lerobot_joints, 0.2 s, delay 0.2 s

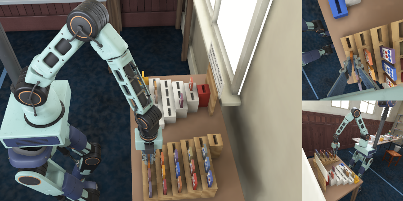R joints 3 35 -21 120 25 29 -132, 417 -147 70, 0 -1 -100, 100 0 0, 8. Torso joints 388. Base. Camera 383 -730 1153, 4 63 -78, 100 -7 0
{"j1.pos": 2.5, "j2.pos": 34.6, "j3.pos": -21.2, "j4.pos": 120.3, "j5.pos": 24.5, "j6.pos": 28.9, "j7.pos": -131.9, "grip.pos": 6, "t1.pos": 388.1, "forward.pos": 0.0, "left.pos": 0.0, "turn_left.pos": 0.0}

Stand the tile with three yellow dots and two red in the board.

{"j1.pos": -3.9, "j2.pos": 27.4, "j3.pos": -25.4, "j4.pos": 120.0, "j5.pos": 18.8, "j6.pos": 36.3, "j7.pos": -124.3, "grip.pos": 0, "t1.pos": 388.1, "forward.pos": 0.0, "left.pos": 0.1, "turn_left.pos": 0.0}
